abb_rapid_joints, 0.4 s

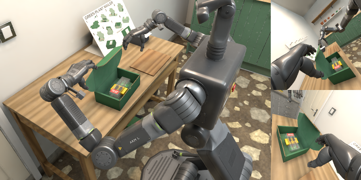R joints 42 48 -22 110 80 -72 -6, 473 -186 1041, 9 28 -95, 67 69 27, 83, tips 15 -2 125, 21 95 125, 4 95 125, -12 97 122, -28 95 107. L joints 42 36 -4 93 110 -90 -47, 452 198 1110, 8 -61 -79, -9 78 -62, 83, tips 15 2 124, 21 -95 125, 4 -95 125, -13 -96 122, -28 -97 106. Torso joints 318. Base. Camera -132 747 1767, 39 -61 -69, -84 -54 0
T_ROB_R: MoveAbsJ [41.6,47.6,-21.5,110.5,80.1,-72.1,-5.9], vmax, fine, tool0;
T_ROB_R: g_MoveTo 82.8;
T_ROB_R: Set_thumb [15.0,-2.4,124.7];
T_ROB_R: Set_index [21.1,95.5,125.4];
T_ROB_R: Set_middle [3.7,95.4,125.3];
T_ROB_R: Set_ring [-12.2,96.8,122.1];
T_ROB_R: Set_little [-27.5,95.1,106.9];
T_ROB_L: MoveAbsJ [42.4,36.1,-3.8,93.4,110.3,-90.1,-47.2], vmax, fine, tool0;
T_ROB_L: g_MoveTo 82.5;
T_ROB_L: Set_thumb [14.7,2.1,124.3];
T_ROB_L: Set_index [21.1,-95.4,125.2];
T_ROB_L: Set_middle [4.0,-95.5,125.1];
T_ROB_L: Set_ring [-12.7,-95.9,121.7];
T_ROB_L: Set_little [-27.9,-97.0,106.2];
Set_torso [318.1];
Set_base [0.0,0.0,0.0];

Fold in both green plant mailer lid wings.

T_ROB_R: MoveAbsJ [50.4,40.0,-18.4,88.3,106.0,-84.8,-42.4], vmax, fine, tool0;
T_ROB_R: Set_thumb [15.0,-2.3,124.7];
T_ROB_R: Set_index [21.1,95.5,125.3];
T_ROB_R: Set_middle [3.7,95.5,125.3];
T_ROB_R: Set_ring [-12.1,96.2,122.0];
T_ROB_R: Set_little [-28.1,96.7,106.3];
T_ROB_L: MoveAbsJ [58.7,23.9,-13.7,66.7,109.6,-99.6,-66.4], vmax, fine, tool0;
T_ROB_L: g_MoveTo 82.2;
T_ROB_L: Set_thumb [14.7,1.9,124.3];
T_ROB_L: Set_index [21.1,-95.6,125.2];
T_ROB_L: Set_middle [4.1,-95.7,125.1];
T_ROB_L: Set_ring [-12.7,-96.1,121.7];
T_ROB_L: Set_little [-27.9,-97.1,106.3];
Set_base [0.0,-0.1,0.0];
